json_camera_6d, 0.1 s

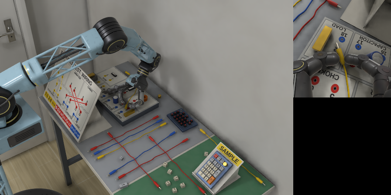R -107 40 1959, -46 89 6, -84 -46 29, 9, tips 0 -17 158, 30 125 157, 0 14 160, -30 125 157. Base. Camera 1358, 1 -76 -65
{"arm": {"position": [-0.107, 0.040, 1.959], "rotation": [-0.284, -0.078, -0.956, -0.841, -0.458, 0.287], "gripper": 0.009, "thumb": [0.000, -0.017, 0.158], "index": [0.030, 0.125, 0.157], "middle": [0.000, 0.014, 0.160], "ring": [-0.030, 0.125, 0.157]}, "base": [0.000, 0.000, 0.000]}

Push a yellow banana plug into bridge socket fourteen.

{"arm": {"position": [-0.107, 0.026, 1.947], "rotation": [-0.280, -0.078, -0.957, -0.841, -0.460, 0.284], "gripper": 0.000, "thumb": [0.000, -0.013, 0.158], "index": [0.030, 0.124, 0.157], "middle": [0.000, 0.009, 0.160], "ring": [-0.030, 0.125, 0.157]}, "base": [0.000, 0.000, 0.000]}
